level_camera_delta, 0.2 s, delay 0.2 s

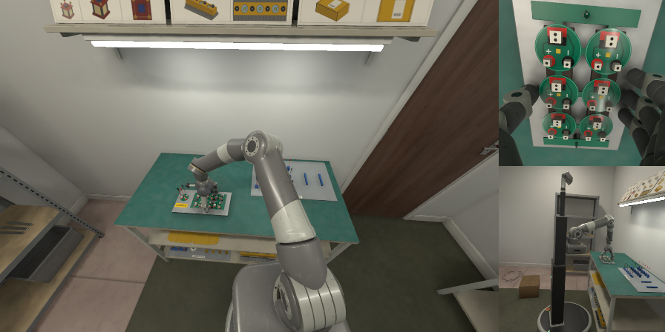R -241 852 549, 0 100 0, 5 0 100, 111, tips 0 -69 176, 30 65 178, 0 65 178, -30 65 178. Base. Head -7 46. Camera 896, 0 72 70, 100 0 0

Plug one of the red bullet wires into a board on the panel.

R501484500500500500511t500495500i500507500m500506500r500507500 B500500500
